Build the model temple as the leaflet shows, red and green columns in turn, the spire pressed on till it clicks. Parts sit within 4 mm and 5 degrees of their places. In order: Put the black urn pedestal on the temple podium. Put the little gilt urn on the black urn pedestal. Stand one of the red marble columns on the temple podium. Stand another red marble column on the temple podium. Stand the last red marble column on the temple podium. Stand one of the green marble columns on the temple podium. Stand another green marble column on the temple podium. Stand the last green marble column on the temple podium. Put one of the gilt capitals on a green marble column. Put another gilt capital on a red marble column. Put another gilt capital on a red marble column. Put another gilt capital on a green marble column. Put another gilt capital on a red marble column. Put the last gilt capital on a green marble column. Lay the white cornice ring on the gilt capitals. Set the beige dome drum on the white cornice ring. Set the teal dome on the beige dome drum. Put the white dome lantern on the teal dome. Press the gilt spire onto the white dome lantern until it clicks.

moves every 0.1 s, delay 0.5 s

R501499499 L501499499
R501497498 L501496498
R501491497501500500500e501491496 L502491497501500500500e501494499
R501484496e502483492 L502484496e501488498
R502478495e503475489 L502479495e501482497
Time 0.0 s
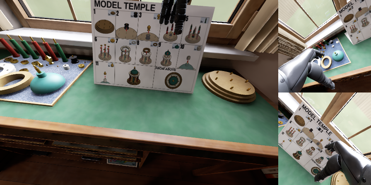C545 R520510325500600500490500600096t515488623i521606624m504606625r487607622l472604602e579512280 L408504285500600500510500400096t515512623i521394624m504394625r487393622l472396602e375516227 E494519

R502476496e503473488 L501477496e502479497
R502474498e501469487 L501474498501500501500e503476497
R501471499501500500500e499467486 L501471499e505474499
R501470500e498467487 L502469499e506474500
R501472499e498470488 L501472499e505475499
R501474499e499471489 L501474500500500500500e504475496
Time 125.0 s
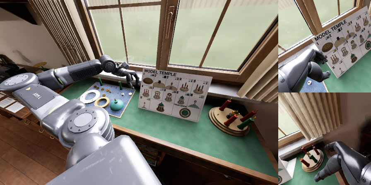C542 R650595279453560565583504556096t515488623i521606624m504606625r487607622l472604602e611574167 L486594370527595484448500415033t515477624i524429625m506429625r490460566l478460559e395550314 E554541

L468504519500479501500
L468504520500480501500
L469504520500479501500
L469505521501479501500e500502500
L470505521501479501500e501504503
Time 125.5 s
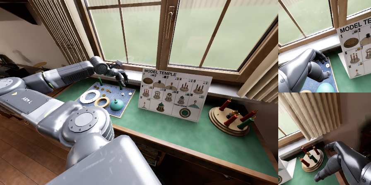C542 R650595279453560565583504556096t515488623i521606624m504606625r487607622l472604602e611574167 L469596380531595494482500402033t515477624i524429625m506429625r490460566l478460559e391548305 E554541

L470504521500479500500
L470504521500479500500
L470505521500479500500
L471505521500480501500
L470504521500479501500
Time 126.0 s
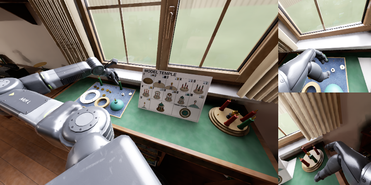C542 R650595279453560565583504556096t515488623i521606624m504606625r487607622l472604602e611574167 L452599391530595506519500402033t515477624i524429625m506429625r490460566l478460559e391547303 E554541

L470504521500479501500
L470504520501479500500e507505515
L471504521501479500500e507506515
L471504521500479501500
L471504521500479501500
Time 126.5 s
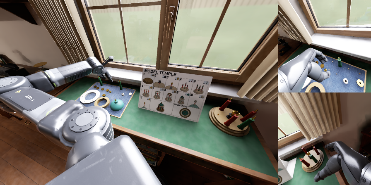C542 R650595279453560565583504556096t515488623i521606624m504606625r487607622l472604602e611574167 L436601402527595516553499415033t515477624i524429625m506429625r490460566l478460559e392548307 E554541

L471504521500479501500
L471504521500480500500
L471505521500480500500
L472505521500480501500
L475505520500484501500
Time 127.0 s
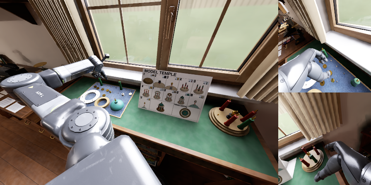C542 R650595279453560565583504556096t515488623i521606624m504606625r487607622l472604602e611574167 L421604414519595524580500440033t515477624i524429625m506429625r490460566l478460559e396550315 E554541

L478506519501490501500
L480508519501495501500
L483511520
L489513518
L496513515
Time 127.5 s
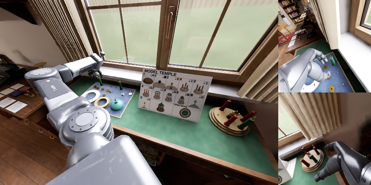C542 R650595279453560565583504556096t515488623i521606624m504606625r487607622l472604602e611574167 L405607425509595529596499472033t515477624i524429625m506429625r490460566l478460559e404551326 E554541

L500508509
hold
hold
hold
hold
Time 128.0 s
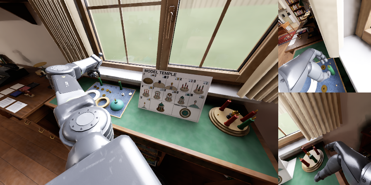C542 R650595278453560565583504556096t515488623i521606624m504606625r487607622l472604602e611574167 L397613435507595530598500478033t515477624i524429625m506429625r490460566l478460559e413553336 E554541

hold
L501498499
hold
hold
hold
hold
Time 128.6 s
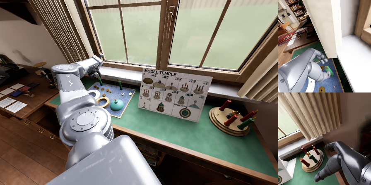C542 R650595278453560565583504556096t515488623i521606624m504606625r487607622l472604602e611574167 L397615436507595530598500478033t515477624i524429625m506429625r490460566l478460559e416553338 E554541

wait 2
L500507499t500495500i500505500m500505500
L499516499
L499519499t500495500i500506500m500505500
L500514499t500496500i500506500m500505500
L501507499t500496500i500506500m500505500
Lt500496500i500506500m500505500
Lt500496500i500506500m500505500
Lt500501500i500506500m500506500
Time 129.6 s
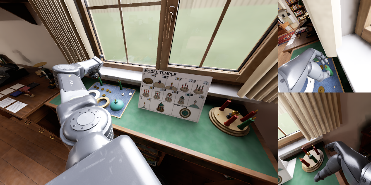C542 R650595278453560565583504556096t515488623i521606624m504606625r487607622l472604602e611574167 L396618436507595530598500478026t515474624i524433626m506433625r490460566l478460559e416554339 E554541

Lt500497499i500502499m500502499
Lt501489497i499503498m500503498r500500498l501500499
L501496499t502481494i499505497m499505496r500500497l501500497
L500492499t502481494i498507497m499507496
L500487499i498509497m499508496r500500497
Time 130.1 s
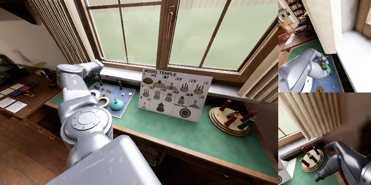C542 R650595278453560565583504556096t515488623i521606624m504606625r487607622l472604602e611574167 L396623436507595530598500478014t515469625i524441626m506439626r490460566l478460559e418554340 E554541

L500485498t501484495r500500497l501500498
L500485498l501499498
L501487498r500500497l500499498
L502485492
L505482484r500499497l500500498
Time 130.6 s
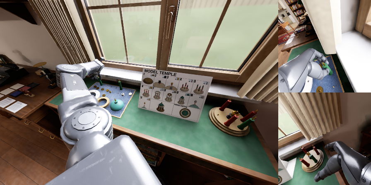C542 R650595278453560565583504556096t515488623i521606624m504606625r487607622l472604602e611574167 L396622436507595530598500478011t515467624i524442625m506440625r490460564l479460557e417554339 E554541

L515479475500501500500e476497478
L525480470500503500500r500499498l500499498e475499474
L529485471500509499500
L528489475500515500500m500508497r499499498l500499499
L528492478500519500500
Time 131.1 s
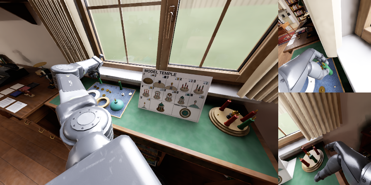C542 R650595278453560565583504556096t515488623i521606624m504606625r487607622l472604602e611574167 L397615435507595530598500478011t515467624i524443625m506440625r490460560l479459554e414553337 E554541

L528494479499519500500
L528494480499519499500
L528494480499519499500
L528493480500519500500
L529493480500519500500
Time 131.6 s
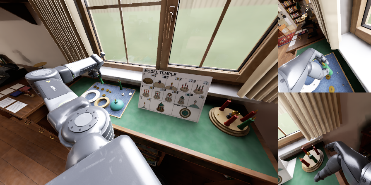C542 R650595278453560565583504556096t515488623i521606624m504606625r487607622l472604602e611574167 L407607423510595530594501467011t515467624i524443625m506440625r490459557l478458552e403551325 E554541

L529493480500519500500
L528494480500519499500e492501484
L527494481500518499500e494502487
L525494482500517500500e495501489
L521495486500513500500
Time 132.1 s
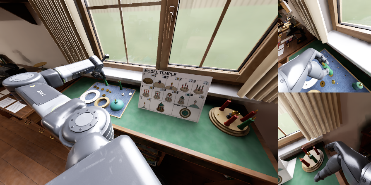C542 R650595279453560565583504556096t515488623i521606624m504606625r487607622l472604602e611574167 L422604412519595524578500438011t515467624i524443625m506440625r490458556l478458551e396549315 E554541

L514496490500509500500
L508498495500505499500
L503498498
hold
hold
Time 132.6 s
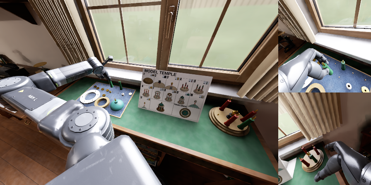C542 R650595279453560565583504556096t515488623i521606624m504606625r487607622l472604602e611574167 L436602403525595517555500416011t515467624i524443625m506440625r490458556l478458551e393549308 E554541

L507497495500505500500
L515496489500510500500
L523494483500515500500
L528493480500518500500
L531493479500520500500
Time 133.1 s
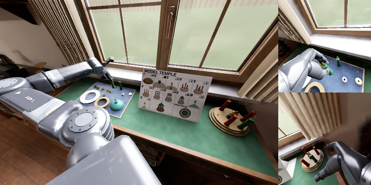C542 R650595279453560565583504556096t515488623i521606624m504606625r487607622l472604602e611574167 L439601400528595515547500412011t515467624i524443625m506440625r490458556l478458551e392549306 E554541

L532493478500520500500e498501495
L532493478500521500500e499502497
L532493479500521500500e500501500
L533493479500521500500e501500503
L533494480500521500500
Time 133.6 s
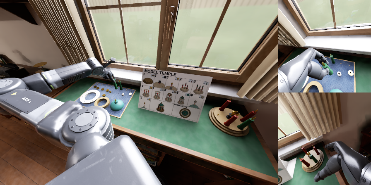C542 R650595279453560565583504556096t515488623i521606624m504606625r487607622l472604602e611574167 L447600394530595510530500405011t515467624i524443625m506440625r490458556l478458551e391548304 E554541

L534494480500521500500
L534494481500521500500
L535494481500521499500
L535494481500521499500
L535494482500521500500e508507519
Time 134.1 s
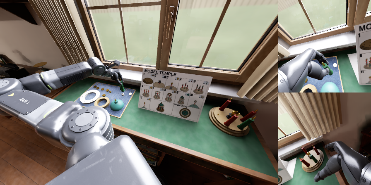C542 R650595279453560565583504556096t515488623i521606624m504606625r487607622l472604602e611574167 L463597383531595499494500400011t515467624i524443625m506440625r490458556l478458551e391548303 E554541

L535495483501521500500
L536495484500520500500
L536495484500520500500
L537495484500521500500
L536495485500521500500
